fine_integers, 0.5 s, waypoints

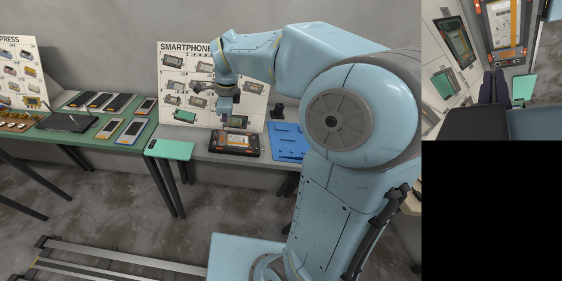R 452 210 101, 0 -1 -100, -100 -2 0, 7. Base. Head 8 46. Camera 20 196 425, 69 10 -72, 14 -99 0
45217,21005,10092,22409,-21906,173,696,0,0,0,1405,8022

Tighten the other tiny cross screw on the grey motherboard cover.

44963,21373,10092,30237,-8206,117,47,2,-66,0,1402,8025
